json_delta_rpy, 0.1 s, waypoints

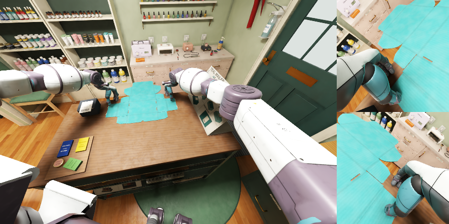R 831 194 26, -15 -8 -99, 82 55 -17, 63, tips 21 15 153, 29 98 154, 6 101 154. L 651 629 31, -30 -2 -95, -95 -5 30, 64, tips 21 -15 154, 29 -98 154, 5 -101 154. Base. Head 14 49. Camera 105 16 662, 64 17 -75, 25 -97 0

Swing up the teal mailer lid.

{"right": {"position": {"x": -34.7, "y": -19.1, "z": -10.2}, "rotation": {"roll": -1.7, "pitch": 1.7, "yaw": 0.6}, "grip": 0.57, "thumb": {"thumb_x": 0.1, "thumb_y": 0.1, "thumb_z": 0.0}, "index": {"index_x": 0.0, "index_y": 9.0, "index_z": 1.0}, "middle": {"middle_x": 0.1, "middle_y": 0.6, "middle_z": 1.4}}, "left": {"position": {"x": -37.5, "y": -9.6, "z": -10.2}, "rotation": {"roll": 0.1, "pitch": 2.3, "yaw": -0.2}, "grip": 0.58, "thumb": {"thumb_x": 0.0, "thumb_y": 0.2, "thumb_z": 0.0}, "index": {"index_x": 2.0, "index_y": -9.0, "index_z": 1.0}, "middle": {"middle_x": -0.3, "middle_y": -1.5, "middle_z": 0.4}}, "base": {"forward": 0.0, "left": -0.3, "turn_left": 0.0}, "head": {"pan": -0.1, "tilt": -0.1}}
